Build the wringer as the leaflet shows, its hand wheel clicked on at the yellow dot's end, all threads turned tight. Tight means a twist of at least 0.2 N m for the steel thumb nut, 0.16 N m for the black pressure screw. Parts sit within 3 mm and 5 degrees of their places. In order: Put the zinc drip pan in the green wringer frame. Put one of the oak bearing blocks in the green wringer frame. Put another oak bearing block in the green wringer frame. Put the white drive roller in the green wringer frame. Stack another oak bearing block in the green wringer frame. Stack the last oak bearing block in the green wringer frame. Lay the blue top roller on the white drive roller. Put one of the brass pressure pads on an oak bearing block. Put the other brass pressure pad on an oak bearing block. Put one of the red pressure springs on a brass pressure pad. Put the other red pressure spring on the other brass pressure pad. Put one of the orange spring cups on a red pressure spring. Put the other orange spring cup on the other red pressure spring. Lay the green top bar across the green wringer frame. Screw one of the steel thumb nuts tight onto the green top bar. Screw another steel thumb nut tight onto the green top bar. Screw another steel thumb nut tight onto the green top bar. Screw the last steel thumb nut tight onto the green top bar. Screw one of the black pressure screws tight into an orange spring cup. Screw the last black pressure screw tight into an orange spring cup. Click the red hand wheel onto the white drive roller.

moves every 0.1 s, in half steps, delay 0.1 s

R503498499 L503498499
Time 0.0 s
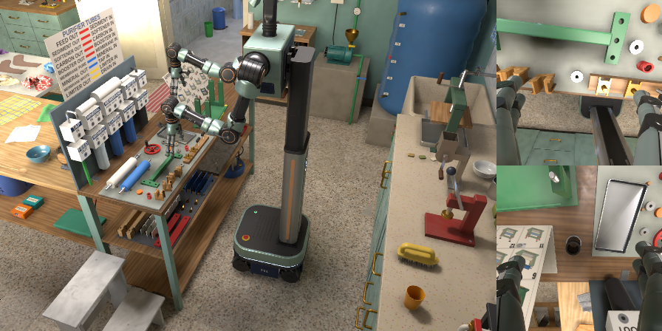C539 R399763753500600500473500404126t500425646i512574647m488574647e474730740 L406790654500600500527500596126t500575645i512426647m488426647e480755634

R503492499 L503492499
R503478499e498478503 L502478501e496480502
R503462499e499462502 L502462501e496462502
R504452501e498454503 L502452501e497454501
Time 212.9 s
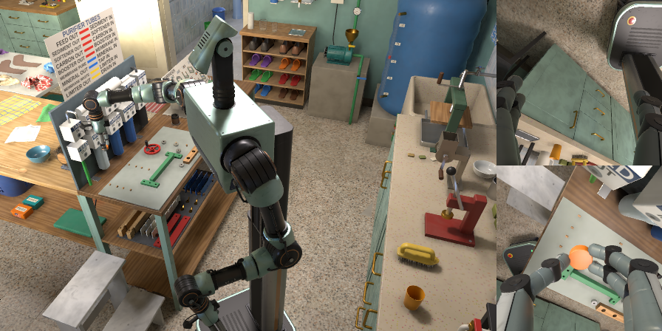C539 R332763617500600499472500596020t500481646i512519646m488518647e412695621 L478806417540592501462516591126t500575645i512426647m488426647e527744449

B500499499
B496495493
B489486481
B481476466
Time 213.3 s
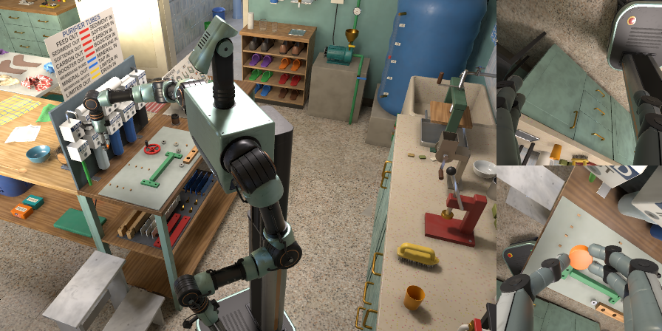C539 R333763619500600500473500596020t500481646i512519646m488518647e413695623 L477806418540592501463516591126t500575645i512426647m488426647e527743449

B474467453
B467461443
Ri500497500m500496499 B461455434
B459452429
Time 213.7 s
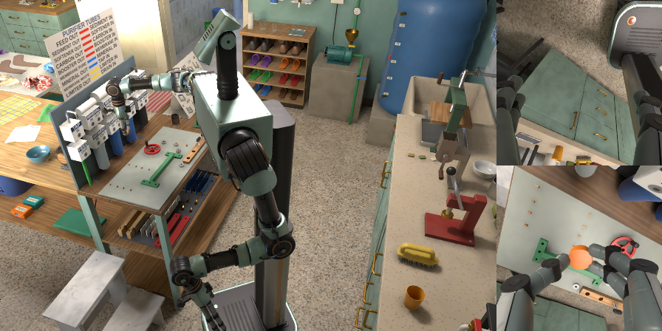C539 R353762655500600500485500599020t500481646i512518646m488518647e433695649 L470806437540592495475516596126t500575645i512426647m488426647e523743462

B459452428
B460453430
Ri500495498 B461455433
R508490491502500501500 L507500493 B466461442
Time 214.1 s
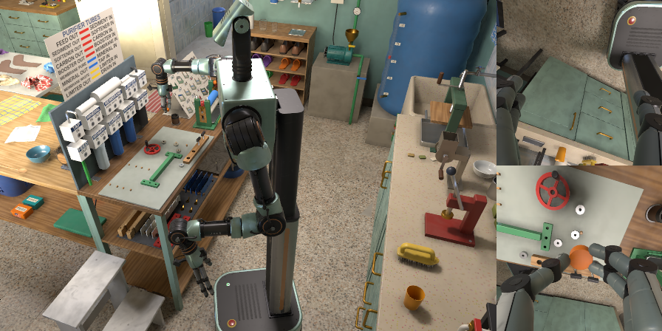C539 R395764710500600499507501600020t500481646i512519647m488518647e471695685 L461805471538592487496516599126t500575645i512426647m488426647e519744483

B472467450
B479474462
B487483476
B495494490
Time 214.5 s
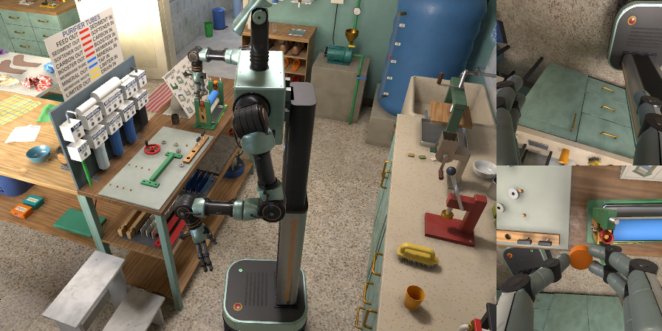C539 R433762741499600500522500598020t500481646i512519647m488518647e503695705 L463805495535592481511516598126t500575645i512426647m488426647e520743498

hold
hold
hold
hold
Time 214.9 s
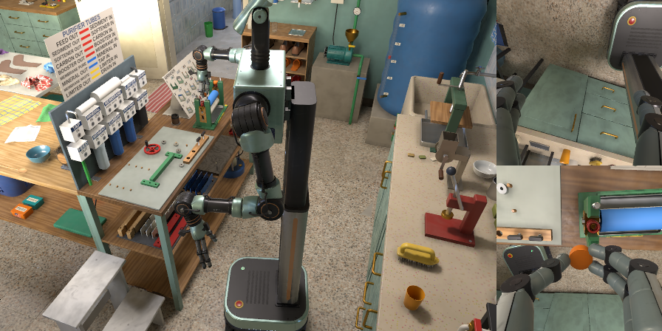C539 R435763743499600500524500597020t500481646i512519647m488518647e507695707 L461806497535592481513516598126t500575645i512426647m488426647e520743499

hold
hold
hold
hold
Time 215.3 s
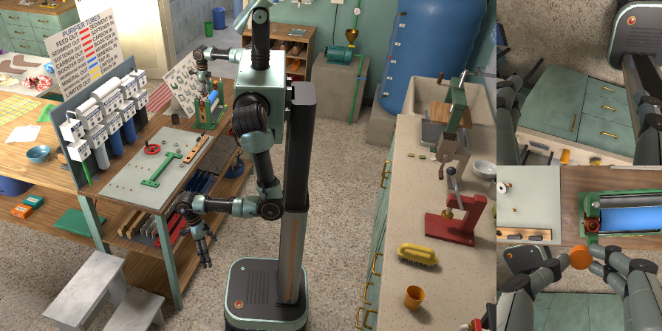C539 R436763744499600500524500597020t500481646i512519647m488518647e507695707 L462805497535592481513516598126t500575645i512426647m488426647e520743500

hold
R492484512
R483478529
R476504532
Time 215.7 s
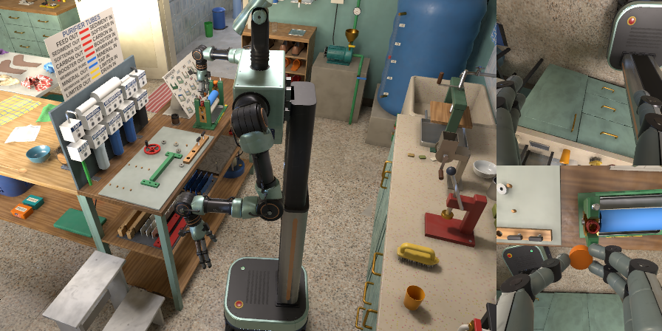C539 R435762744499600500524500597020t500481646i512519647m488518647e505696706 L461806497535592481513516598126t500575645i512426647m488426647e520744500

R476532525
R482536512
R491524503503500499500
R499512497
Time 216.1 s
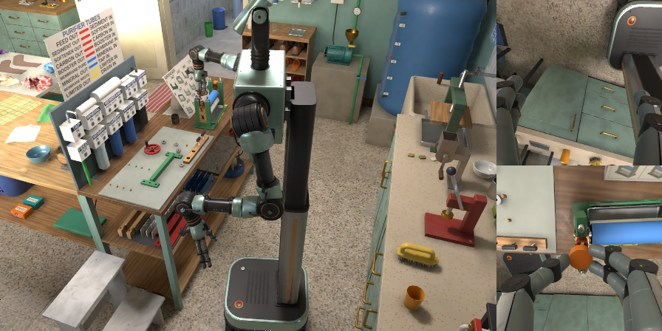C539 R430766750499600499524501597020t500481646i512519647m488518647e493703701 L461805497535592481513516598126t500575645i512426647m488426647e520744500

hold
hold
hold
R508510498
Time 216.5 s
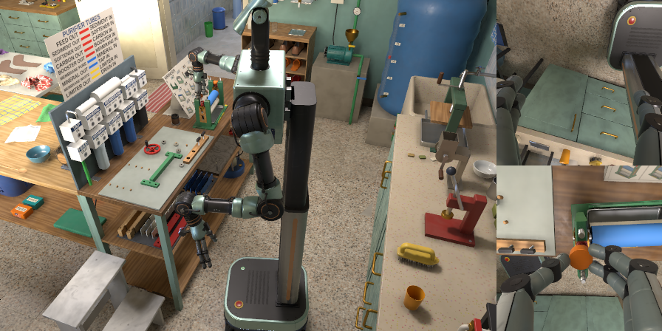C539 R430768750499600500524500597020t500481646i512519647m488518647e492704701 L462805497535592481513516598126t500575645i512426647m488426647e520743500

R513524499501502498500
R513530499
R507528497
R504522498
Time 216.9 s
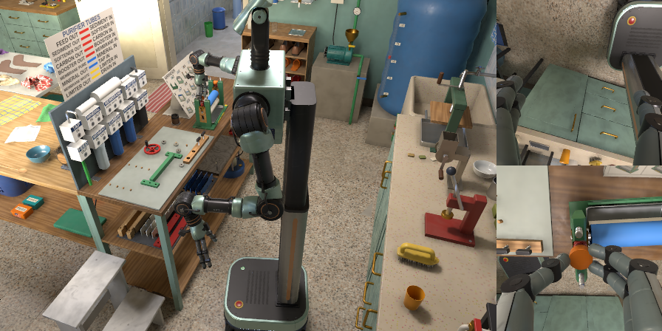C539 R431772751500600501525499597020t500481646i512519647m488518647e493705700 L462806497535592481513516598126t500575645i512426647m488426647e520744500

R502512497
R502504497
hold
hold
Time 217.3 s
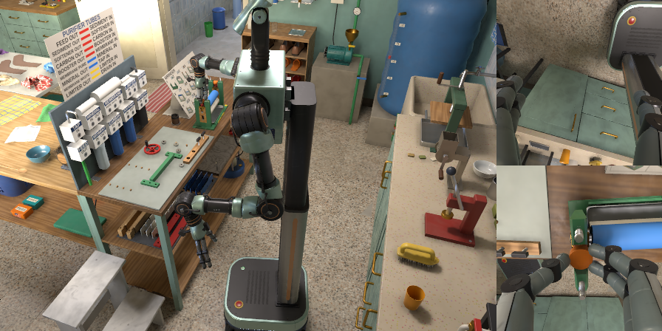C539 R432776750500600501524499597020t500481646i512519646m488518647e492707699 L462806497535592481513516598126t500575645i512426647m488426647e520744500

hold
hold
hold
hold
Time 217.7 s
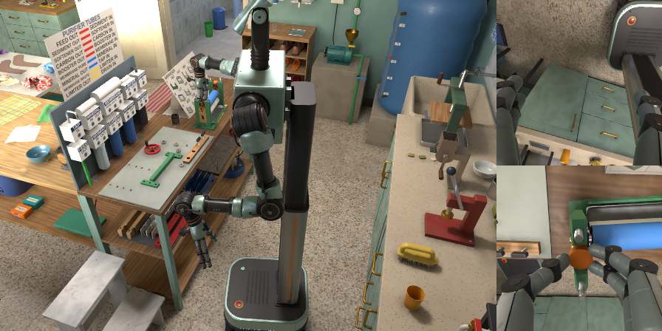C539 R432776750500600501525499597020t500481646i512519646m488518647e492707699 L462805497535592481513516598126t500575645i512426647m488426647e520744500

R504496498
hold
hold
Rt500503499i500498500m500498500
Rt500499500i500499500m500499500
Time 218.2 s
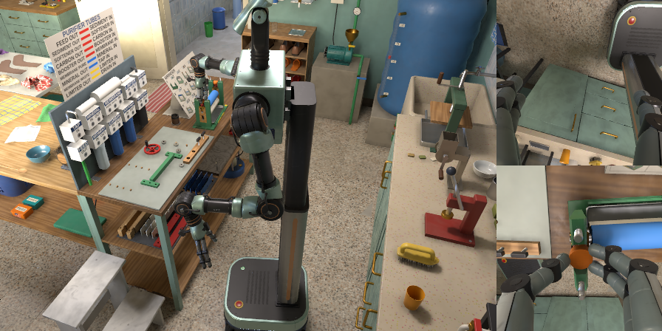C539 R432776751500600501525499597020t500481646i512519646m488518647e492707699 L462806497535592481513516598126t500575645i512426647m488426647e520743500

Rt500498500i500501500m500502500
Rt500497500i500503500m500503500
Rt500497500i500504500m500504500
Rt500495500i500506500m500506500
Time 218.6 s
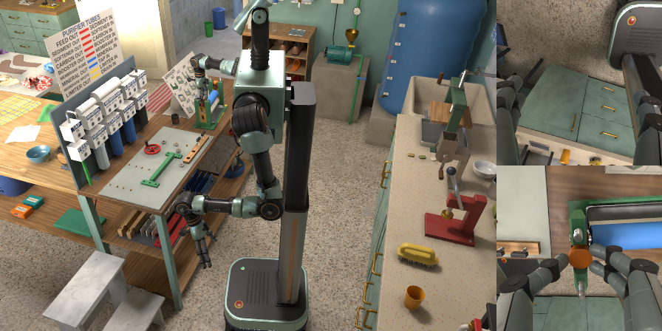C539 R432776751500600501525499597024t500479646i512520647m488520647e492707699 L462805497535592481513516598126t500575645i512426647m488426647e520743500

Ri500503500
hold
hold
hold
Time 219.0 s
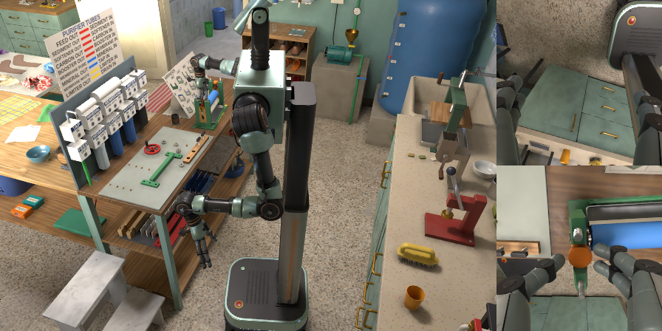C539 R432776751500600501525499597034t500474646i512525647m488526647e492707699 L462806497535592481513516598126t500575645i512426647m488426647e520744500

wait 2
R502478497
R501456496500498500500t500499500i500501500
R496434485499484502500
R489430469499468502500
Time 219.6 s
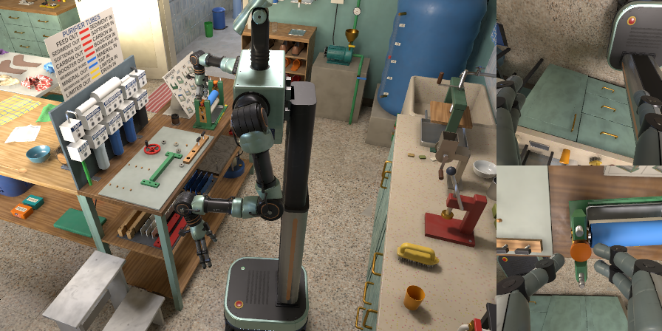C539 R431770750500600501522499597035t500473646i512525647m488526647e493705700 L462805497535592481513516598126t500575645i512426647m488426647e520744500

R475460440500458500500
R461498414498454499500
R455522402498456499500
R455532402500460500500
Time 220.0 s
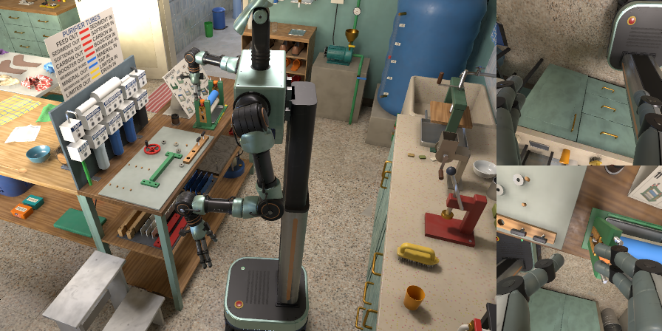C539 R425765736500600500491500600035t500473646i512525647m488526647e496705701 L462805497535592481513516598126t500575645i512426647m488426647e520744500

R456536403500462500500
R460536406500464500500
R461536407499466502500
R459536403499464502500
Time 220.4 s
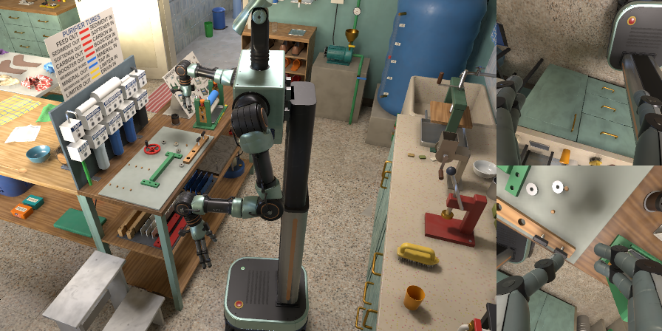C539 R415773716500600500464500593035t500473646i512525647m488526647e491716692 L462806497535592481513516598126t500575645i512426647m488426647e520744500

R458534405500464500500
R460534406500466500500
R461534404500466500500
R462534402500464500500
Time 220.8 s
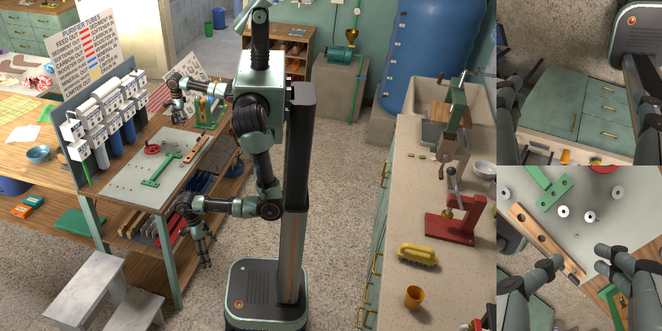C539 R405781696500600500441500581035t500473646i512525647m488526647e484727678 L462806497535592481513516598126t500575645i512426647m488426647e520744500

R463532401500464500500
R463532403500466500500
R465536402500468500500
R465536402500468500500
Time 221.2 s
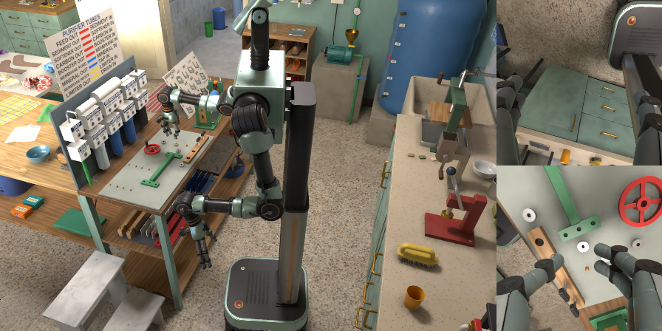C539 R397789675500600500422500562035t500473646i512526647m488526647e476733662 L462806497535592481513516598126t500575645i512426647m488426647e520743500

R467538406500470500500
R466540407499470502500
R473538417499474502500
R478532432502478501500
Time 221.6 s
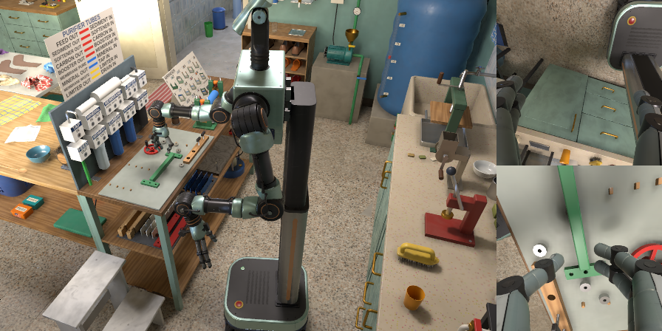C539 R389798655501600499410501543035t500473646i512526647m488526647e468734646 L462806497535592481513516598126t500575645i512426647m488426647e520743500

R486524452502486501500
R493512474499492502500
R499506490
hold
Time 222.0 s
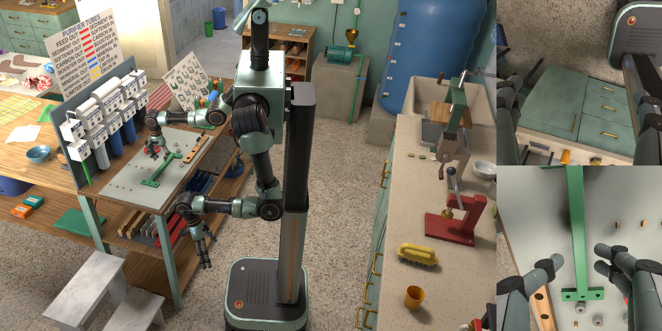C539 R386803645500600500406500534035t500473646i512526647m488526647e464732638 L462806497535592481513516598126t500575645i512426647m488426647e520743500

hold
hold
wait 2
R502498501
R501500503
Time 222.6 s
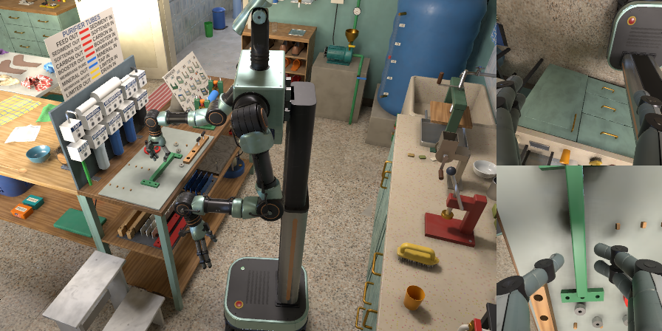C539 R386803645500600499406500534035t500473646i512526647m488526647e464732638 L462806497535592481513516598126t500575645i512426647m488426647e520743500

hold
hold
hold
R503510502
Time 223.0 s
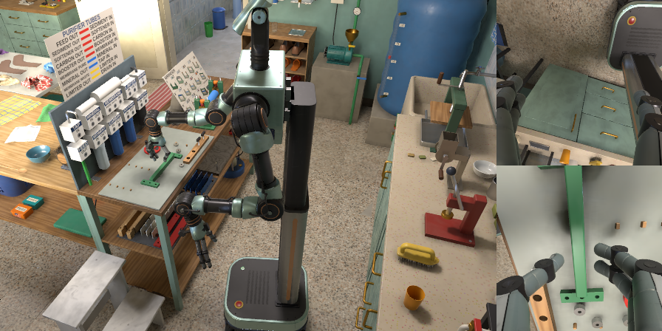C539 R385803646500600499406500534035t500473646i512526647m488526647e464732638 L462806497535592481513516598126t500575645i512426647m488426647e520743500

R505524503
R505536503
R503540502
R504538501
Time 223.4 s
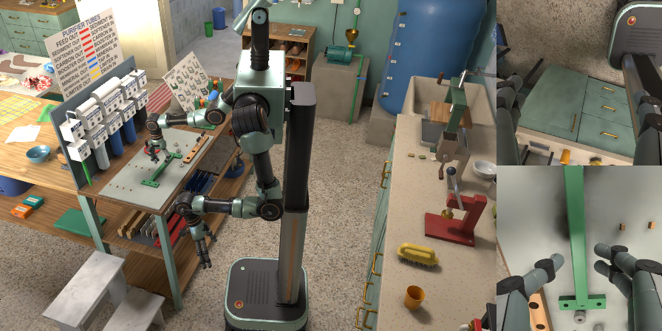C539 R386809646500600499406500534035t500473646i512526647m488526647e463731639 L462806497535592481513516598126t500575645i512426647m488426647e520743500

R503532499
R503524499
R503516499
hold
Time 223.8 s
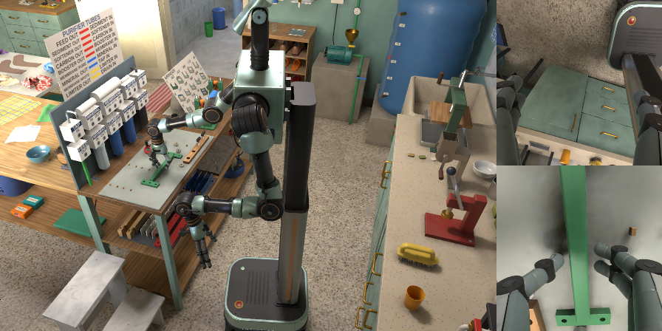C539 R386816646500600499406500534035t500473646i512526647m488526647e460729639 L462806497535592481513516598126t500575645i512426647m488426647e520743500

R502500501
hold
Rt500506499i500495499m500494499
Ri500494499
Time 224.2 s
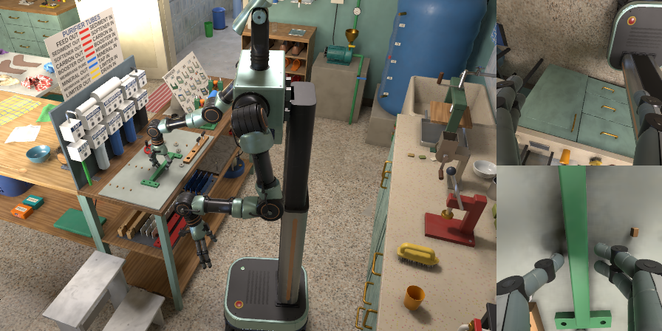C539 R386817647500600499406500534035t500473646i512525647m488526647e460729639 L462806497535592481513516598126t500575645i512426647m488426647e520743500

Rt500506500i500494500m500494500
Rt500505500i500495500m500495500
Rt500505500i500496500m500495500
Rt500505500i500495500m500494500
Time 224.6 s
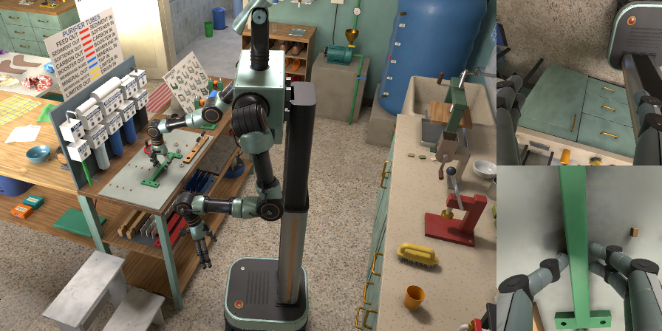C539 R386817647500600499406500534022t500480646i512519647m488519647e460729639 L462806497535592481513516598126t500575645i512426647m488426647e520743500

Rt500500499i500495500m500498500
Rt500502499i500499500
Rt500511496i500494497m500492497
R503498499t500520492i500488495m500486494
Rt500525489i500483493m500482492
Rt500523489
Rt500523489i500483493m500482492
hold
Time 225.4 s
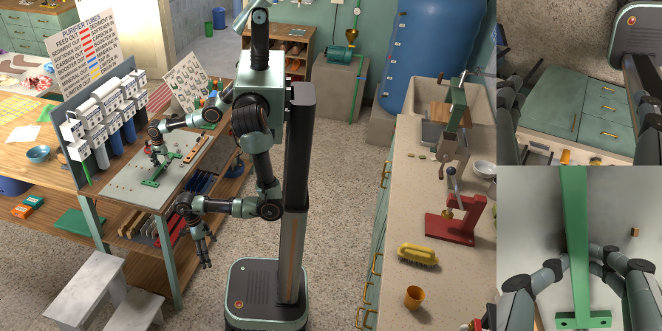C539 R386817647500600499406500534016t500483645i512516646m488516646e460729639 L462806497535592481513516598126t500575645i512426647m488426647e520743500

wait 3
R500496500
hold
hold
R500476500500498500500
R502454504500496500500
R508432524502492501500
R521416548500486500500
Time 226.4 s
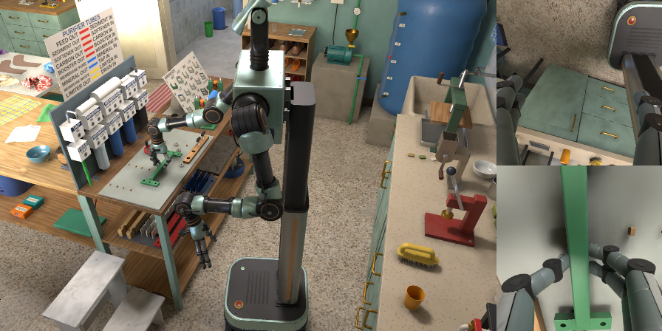C539 R386813647500600499405500533016t500483645i512516646m488516646e462730639 L461806497535592481513516598126t500575645i512426647m488426647e520744500

R529416568500484500500
R533424577500484500500
R535432584500486500500
R533432584500486500500
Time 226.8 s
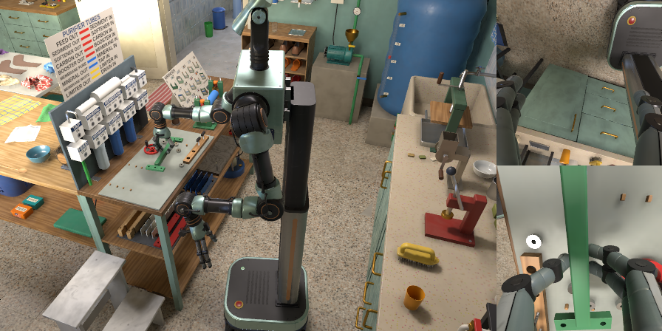C539 R391798660500600500402500522016t500483645i512516646m488516646e470734648 L462806497535592481513516598126t500575645i512426647m488426647e520743500

R535434584500486500500
R535434581500488500500
R538436580500488500500
R538432583500486500500
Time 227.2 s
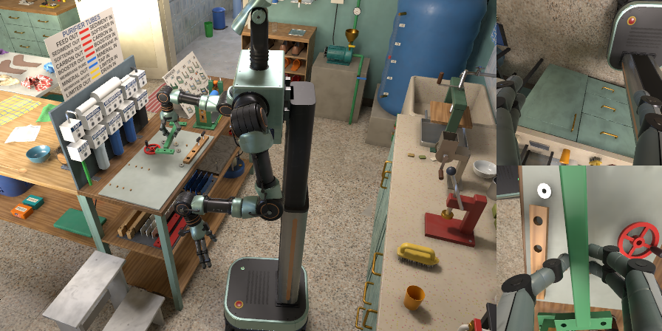C539 R398786678500600500401500512016t500483645i512516646m488516646e477733663 L461806497535592481513516598126t500575645i512426647m488426647e520743500

R540432580498484499500
R540430580500484500500
R541430575500484500500
R542432574500484500500
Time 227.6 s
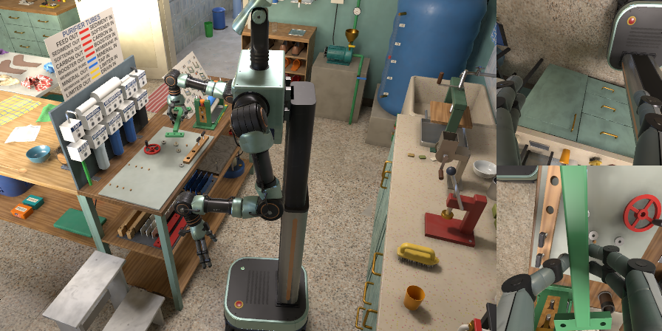C539 R406772696500600499400500501016t500483645i512516646m488516646e484725680 L462805497535592481513516598126t500575645i512426647m488426647e520743500

R543436569501486498500
R537444556500486500500
R528458538500490500500
R519472522500494500500 L502500497
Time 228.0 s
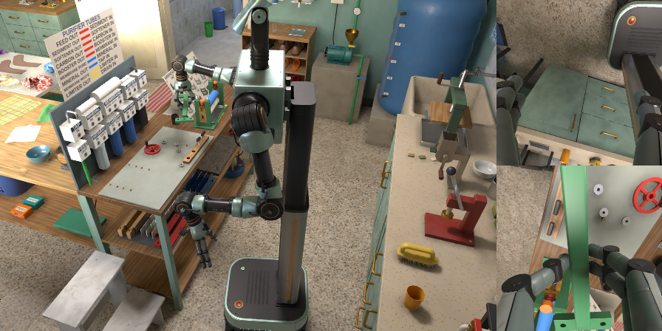C539 R415761711500600499401500490016t500483645i512516646m488516646e491715693 L462805497535592481513516598126t500575645i512426647m488426647e520743500

R510484507
hold
hold
hold
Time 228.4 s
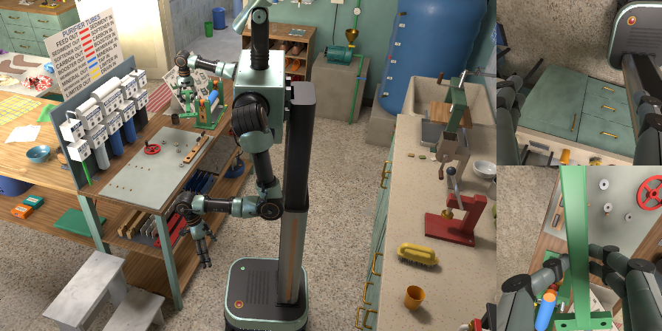C539 R417758715500600499401500487016t500483645i512516646m488516646e493712696 L462806497535592481513516598126t500575645i512426647m488426647e520743500

hold
hold
R506490494
hold
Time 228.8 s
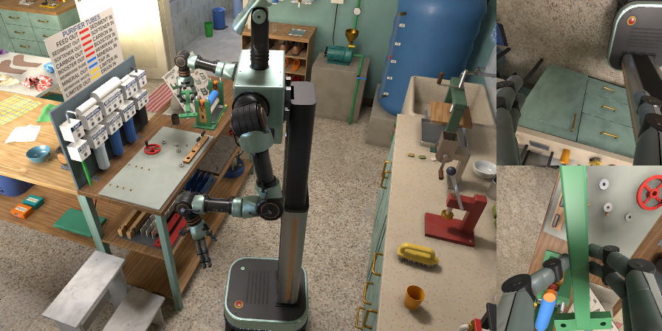C539 R417758715500600499401500487016t500483645i512516646m488516646e493712696 L462805497535592481513516598126t500575645i512426647m488426647e520743500

hold
hold
B502498498
B510493491
